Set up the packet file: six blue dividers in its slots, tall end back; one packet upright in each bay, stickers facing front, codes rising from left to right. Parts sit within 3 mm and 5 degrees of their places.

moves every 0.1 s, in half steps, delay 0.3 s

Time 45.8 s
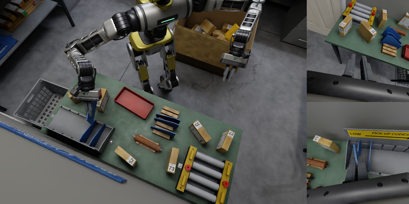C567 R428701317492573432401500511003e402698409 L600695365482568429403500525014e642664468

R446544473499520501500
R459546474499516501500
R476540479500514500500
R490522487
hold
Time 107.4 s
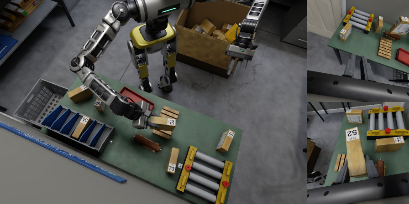C567 R519698314572569496494500400033e428673366 L600680365482568429403500525014e642649468

hold
hold
R500500500
B500500499
B500500492
B500500478
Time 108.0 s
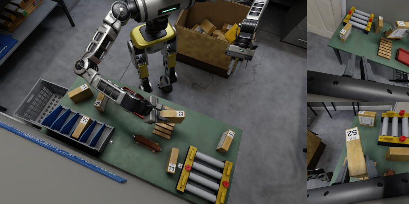C567 R525698318573569500501500400033e431673364 L600680365482568429403500525014e642649468

R497498500 L499500499 B500500463
R496498499 B500500449
L496500499 B500500439
R497500500 B500500432
B500500429
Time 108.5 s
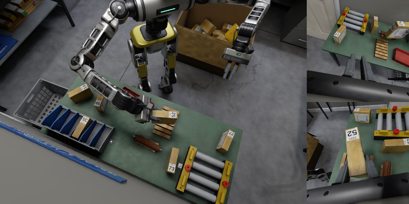C567 R510698318572569493491499400033e421673373 L590680356475568431406500535014e642649455

B500500430
B500500435
B500500443
B500500454
L503500500 B500500468
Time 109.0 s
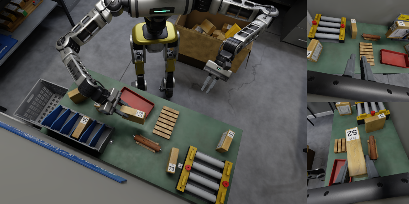C567 R473698323568568474465499406033e402673400 L560680340458568440418500557014e636649421

R503498500 B500500484
R504498499 B500500493
L504500501 B502500488
B504500476
L497500500 B505500463
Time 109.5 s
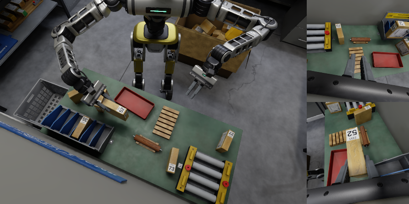C567 R459698328565569467456500410033e396673412 L547680335452568445425500566014e631649408

R497500500 L496500499 B507500451
B508499442
R497500500 L499500499 B509499434
L497500500 B510499429
B511500425
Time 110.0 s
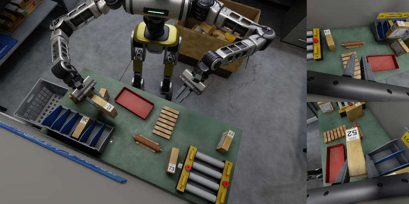C567 R439698334559569458443499418033e390673427 L528680328444568453435500576014e622649388

B511500424
B510499424
B510499427
B510499431
B509500438
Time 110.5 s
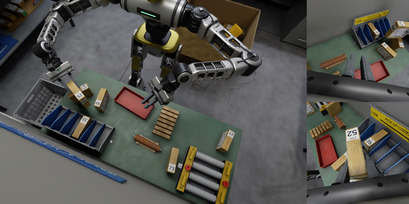C567 R406698354545569443422500437033e384673456 L489680324433568470459500591014e596649355

B507500447
B506500458
L503498500 B504499469
R501500499 B503500481
L503500500
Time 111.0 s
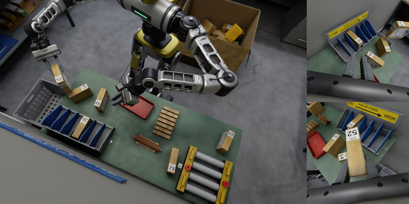C567 R385698376532568434410500456033e386673480 L459680328428568485480500598014e570649334

R503498497 L504500499
hold
hold
hold
hold
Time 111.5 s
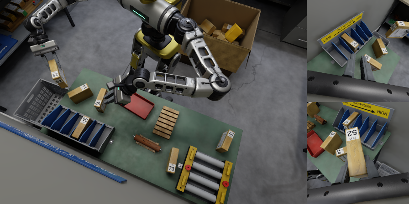C567 R382698379530569434409500459033e387673483 L455680329427568488483500599014e567649332

R504500501 L499500501500502500536
R518500504500494500500 L490502510500508500500
R538500509500486500500 L479504519500514500500
R561500517499478499500 L465506530500524497500
R575500520499472499500 L455508540500532497500
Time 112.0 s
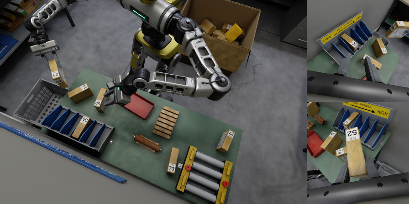C567 R384698379531569434410499457033e387673484 L454680330427568490486500599050e566649332

R565500519500476500500 L450510543500536497500
R547498512501482499500 L448510545500536497500
R524500507 L450510546499536499500
L451510545499536499500
L453510543500536497500
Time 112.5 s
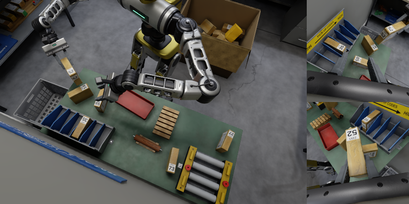C567 R400698383544569442420500440033e387674485 L443682340429570510515500599050e553651328

L451510545500536497500
L451510545499536499500
L454510545499536499500e427506507
L455510543499536499500e425504511
L454510542499536499500
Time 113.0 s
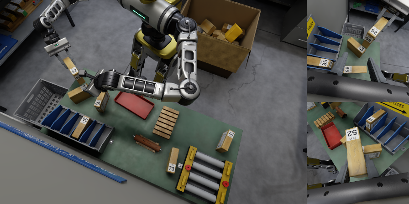C567 R401698383544568442421500439033e387674485 L429685352438571533547500588050e535654328

L454510542499536499500
L455510540499534499500
L467506532499526499500
L478504520497518500500
L489502509
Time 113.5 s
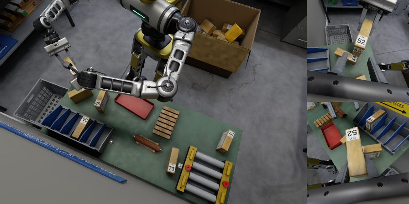C567 R401698383544568442421500439033e387674485 L417688364454573551574500567050e514656333

L497500503500502500500
hold
hold
L492512509
L485526519
L481534526
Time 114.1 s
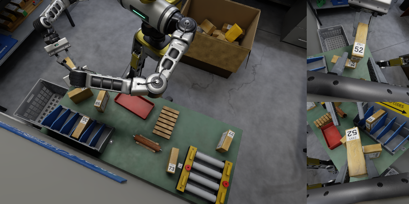C567 R401698383544568442421500439033e387674485 L414688367459573554579500561050e508656335

L481536526
L482532524
L483526520
L490516513
L497506503
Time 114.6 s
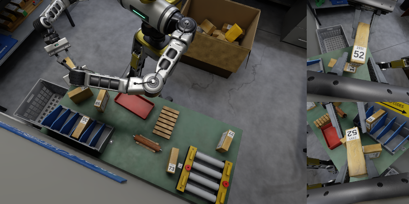C567 R401698383544568442421500439033e387674485 L410696372459573554579500561050e504660338

hold
L500500500501500501495
hold
L500498500500500500495
hold
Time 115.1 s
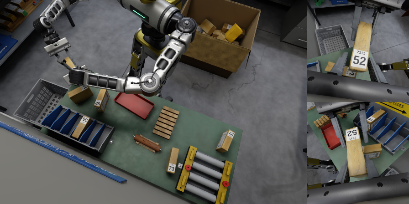C567 R401698383544568442421500439033e387674485 L408699374458573554579500561050e503662339

L500500500500500500495
hold
L500500500500500500495
hold
L500500500500500500495
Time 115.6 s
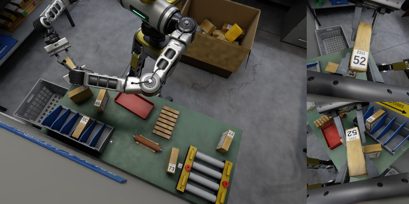C567 R401698383544568442421500439033e387674485 L408699374458573554579500561037e503662339

hold
hold
hold
R500500500500498500514
hold
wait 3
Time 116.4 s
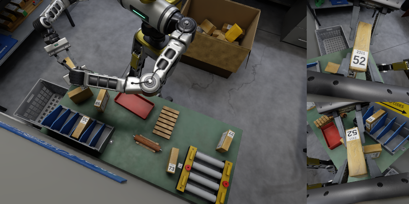C567 R401698383545568442421500439047e387674485 L408699374458573554579500561033e503662339

hold
R490484513
R479466527
R465448544
R460438553 L501498499
R464444546 L504500496500492500500
R475462532 L507500490500484500500
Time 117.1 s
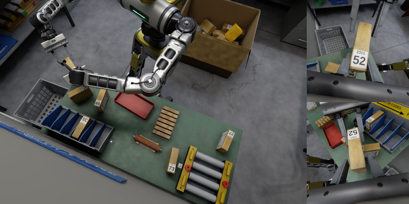C567 R397692389545568442421500439047e387671489 L408699374458573554579500561033e503662339

R488482516 L512502481500474500500
R496494504 L514502477500466500500
L515502476500464500500
L514500474501464501500
L512502473501462501500
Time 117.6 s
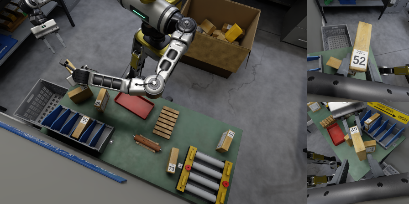C567 R391683396545568442421500439047e387666494 L410699371449573545567500575033e509660335

L511502472500462500500
L509502473500462500500
L508502472500462500500e515472493
L507502470501462499500e510478496
L505502469501462499500
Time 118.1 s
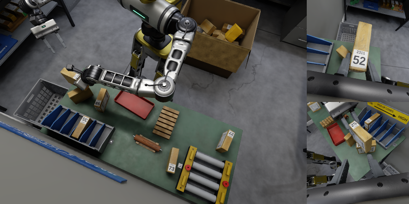C567 R391683396545568442421500439047e387666494 L413700363436573525537500593033e518656331

L501502470500462500500
L501502473500462500500
L500502472501462501500
L500502472501460501500
L498502470500460500500
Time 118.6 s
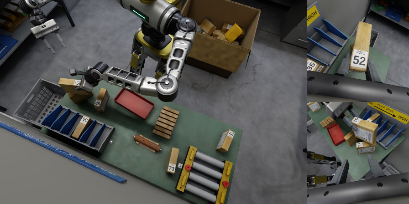C567 R391683396545568442421500439047e387667494 L414701355432573501502500600033e519653331

L495500470500462500500
L492502470500462500500
L492502470500464500500
L492502473500468500500e478498509
L494502475500470500500e476498510
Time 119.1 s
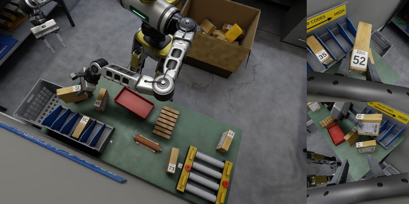C567 R391683396545568442421500439047e387667494 L413701347436573477466500594033e515655332

L494502477499468501500e471498513
L494504477499464501500e468504516
L494508475500462500500e465508519
L494510475500462500500
L495514473500462500500
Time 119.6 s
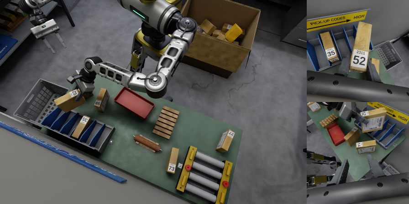C567 R391683396545568443421500439047e387667494 L411702340446573457438500579033e507655336

L495518473500464500500
L495520473500464500500
L497520477500464500500
L497514483499472501500
L498510490499480501500
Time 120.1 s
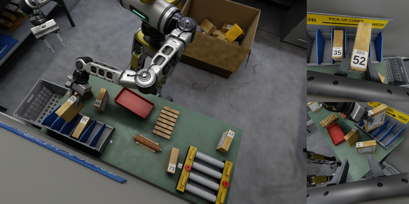C567 R391683396545568443421500439047e387666494 L410707333465573442415500552033e497658342

hold
L501500499
L501498499
hold
L499502499
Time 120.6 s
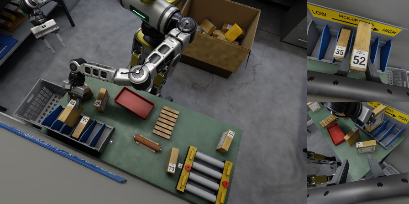C567 R391683396545568442421500439047e387666494 L409709330474573437407500538033e493660346

L494514489
L490530476
L487540465
L487548465
L491548478500500500500
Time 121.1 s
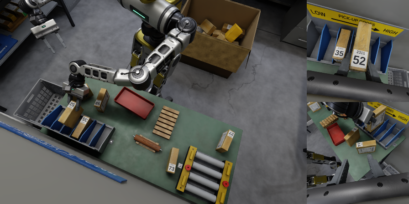C567 R391683396545568442421500439047e387666494 L408712328474573437407500538033e492661347

L496546490
L499540496
L500536500
L500528500
L500522500
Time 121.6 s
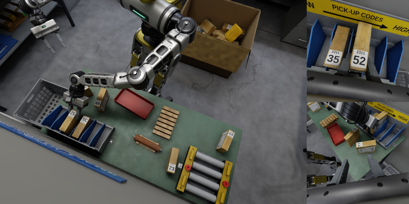C567 R391683396545568442421500439047e387666494 L406725322474573437407500538033e490668351

L500512500
hold
hold
L500500500500500500510
L500500500500500500506
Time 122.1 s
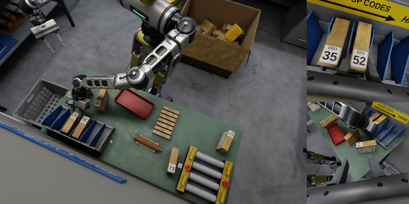C567 R391683396545568442421500439047e387666494 L406730322474573437407500538033e490670352

hold
hold
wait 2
L506482514
L513464529
L518446542
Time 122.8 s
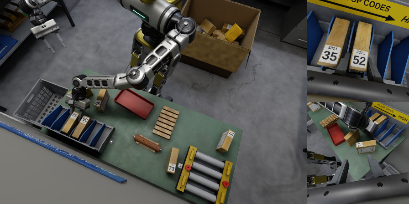C567 R391683396545568442421500439047e387666494 L406730322474573437407500538039e490670352

L519440549
L518444542
L513456532501504499500
L509468531501508499500
L506476537501512499509
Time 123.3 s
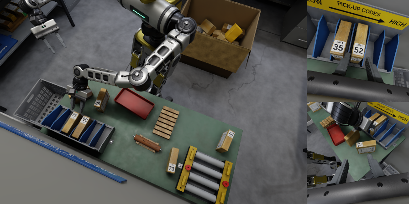C567 R391683396545568442421500439047e387666494 L410717333474573437408500538039e493664347

L506482545501518499500e507482490
L508490552503524497500
L513494573506532497500
L514496592506536497500
L513500590504536496500
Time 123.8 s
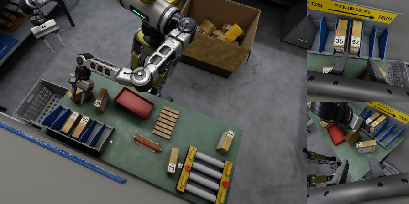C567 R391683396545568442421500439047e387667494 L413710344466574442414500551048e496660344

L510508576504536496500
L505520558504532496500
R500500500 L502530544503524497500
L498536528501520499500
L495538514501518499500
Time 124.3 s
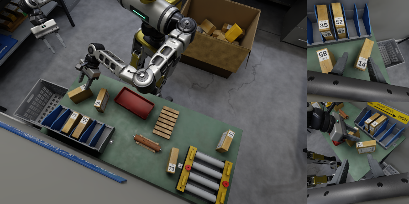C567 R391683396545568442421500439047e387667494 L416712365452578459435500576048e498660342

L496526504501510499500
hold
hold
hold
L494516494
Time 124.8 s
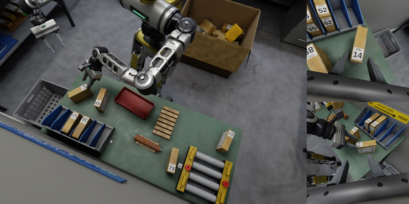C567 R391683396545568442421500439047e387667494 L415719369449579466445500583048e498664343

L489532492
L486544489
L483544489
L484542490
L487534490
L494522494
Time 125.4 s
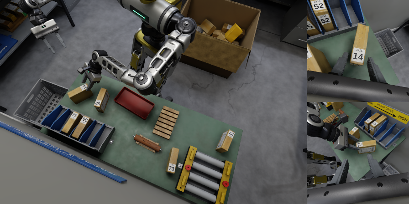C567 R391683396545568442421500439047e387667494 L413726367449579466445500583048e497668345

Le497496500
hold
L500498500500500500495
hold
L500500500500500500495
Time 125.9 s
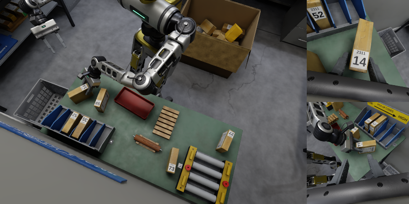C567 R391683396545568442421500439047e387667494 L410732366449579466445500583048e496670346

hold
L500500500500500500495
hold
L500500500500500500495
hold
